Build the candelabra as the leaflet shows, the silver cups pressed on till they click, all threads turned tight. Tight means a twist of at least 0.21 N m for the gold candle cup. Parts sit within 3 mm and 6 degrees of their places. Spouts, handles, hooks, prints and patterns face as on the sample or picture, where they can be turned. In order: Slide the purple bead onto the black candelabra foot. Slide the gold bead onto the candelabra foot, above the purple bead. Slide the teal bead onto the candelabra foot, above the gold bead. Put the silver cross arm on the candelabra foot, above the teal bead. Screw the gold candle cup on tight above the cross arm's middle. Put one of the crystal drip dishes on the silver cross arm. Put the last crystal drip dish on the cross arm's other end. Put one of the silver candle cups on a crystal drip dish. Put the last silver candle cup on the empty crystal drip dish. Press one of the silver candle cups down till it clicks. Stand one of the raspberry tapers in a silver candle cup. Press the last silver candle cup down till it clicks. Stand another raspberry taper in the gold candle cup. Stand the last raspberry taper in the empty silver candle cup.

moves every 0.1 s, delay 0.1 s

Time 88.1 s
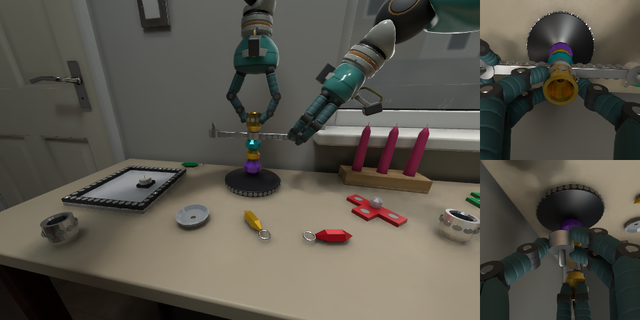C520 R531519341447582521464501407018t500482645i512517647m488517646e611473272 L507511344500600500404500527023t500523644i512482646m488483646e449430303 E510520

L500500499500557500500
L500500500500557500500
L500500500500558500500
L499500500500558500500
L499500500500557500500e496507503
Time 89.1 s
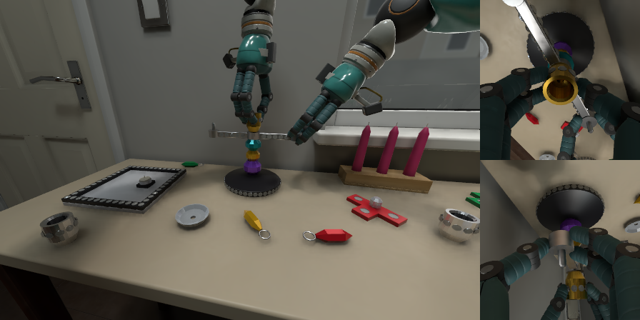C520 R531519341447582521464501407018t500482645i512517647m488517646e611473272 L507511344500600500572500570023t500522644i512482646m488483646e443441308 E510520

L500500501500557500500
L500500501500557500500
L500500501500557499500
L500500501500557499500e496505501
L500500501500557499500
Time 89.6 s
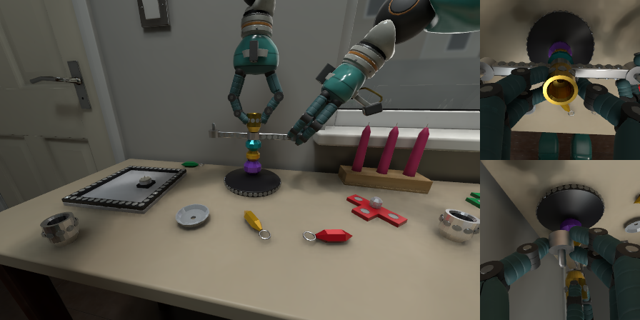C520 R531519341447582521464501407018t500482645i512517647m488517646e611473272 L507511344500600500596500472023t500522644i512482646m488483646e441445310 E510520

Rt500513496i500486495 L500500501500558500500
L500500501500558500500
L501500501500557499500
L501500501500557499500e500503501
L501500501500557500500
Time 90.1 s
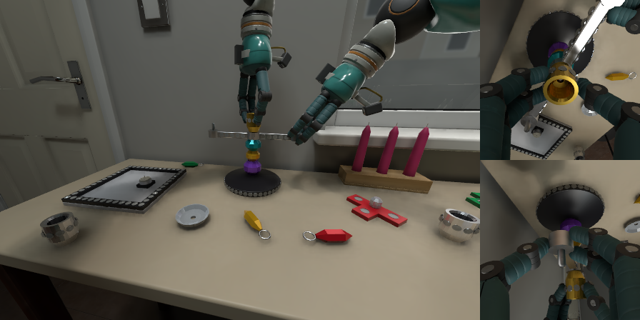C520 R531519341447582521464501407018t500482645i512517647m488517646e611473272 L507511344500600500524500403023t500523645i512482646m488483646e440449310 E510520

L501500500500557500500
L501500500500553499500
Rt500512495i500487495m500492497 L501500500500545499500
L501500500500527500500
L501500500500510501500
